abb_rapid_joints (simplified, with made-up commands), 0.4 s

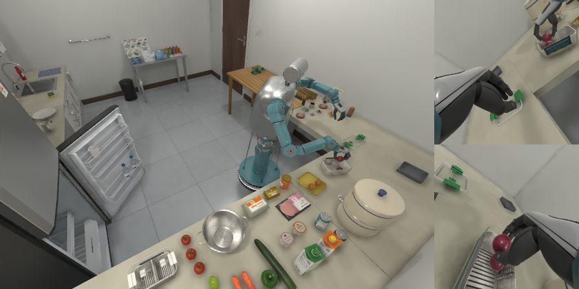R joints 39 22 -35 94 22 -59 18, 599 -126 860, 21 8 -97, 92 33 23, 41, tips 14 19 124, 22 75 125, 4 74 125. L joints 58 64 -54 116 61 -53 19, 516 248 958, 13 -7 -99, -86 49 -14, 14, tips 15 -32 125, 21 -61 126, 4 -61 125. Torso joints 299. Base. Camera 262 -1455 1950, -35 64 -68, 88 47 -1
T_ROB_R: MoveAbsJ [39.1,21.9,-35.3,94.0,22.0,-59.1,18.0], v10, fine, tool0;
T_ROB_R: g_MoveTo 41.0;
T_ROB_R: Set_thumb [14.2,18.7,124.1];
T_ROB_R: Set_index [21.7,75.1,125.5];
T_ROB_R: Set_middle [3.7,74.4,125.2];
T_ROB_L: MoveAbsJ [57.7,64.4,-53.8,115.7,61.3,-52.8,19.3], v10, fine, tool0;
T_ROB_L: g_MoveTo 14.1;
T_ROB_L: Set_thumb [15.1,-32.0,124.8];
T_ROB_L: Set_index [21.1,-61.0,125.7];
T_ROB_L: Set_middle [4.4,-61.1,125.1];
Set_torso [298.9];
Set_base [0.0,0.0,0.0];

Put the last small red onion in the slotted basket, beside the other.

T_ROB_R: MoveAbsJ [36.4,19.0,-36.3,86.8,17.6,-51.7,18.4], v150, fine, tool0;
T_ROB_R: g_MoveTo 26.2;
T_ROB_R: Set_thumb [15.3,31.8,122.0];
T_ROB_R: Set_index [21.1,65.4,124.0];
T_ROB_R: Set_middle [3.9,71.6,123.9];
T_ROB_L: g_MoveTo 14.2;
T_ROB_L: Set_thumb [15.1,-32.1,124.8];
T_ROB_L: Set_middle [4.4,-61.0,125.1];
Set_base [0.1,-0.2,0.0];
